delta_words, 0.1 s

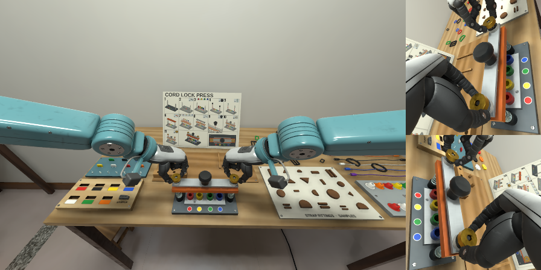R 99 357 270, 0 100 0, -76 0 65, 12, tips 12 27 124, 15 64 124, 7 44 64. L -84 357 272, 0 100 0, -82 0 -57, 13, tips 16 -27 124, 15 -65 125, 7 -45 63. Base. Head 0 35. Camera 498, 0 58 81, 100 0 0

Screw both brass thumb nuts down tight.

R up 1 away 1 cw 18 close 12t506522493i503482494m500501499 L right 2 cw 17 close 13t501481494i503516495m500500500 B500500500 E500501
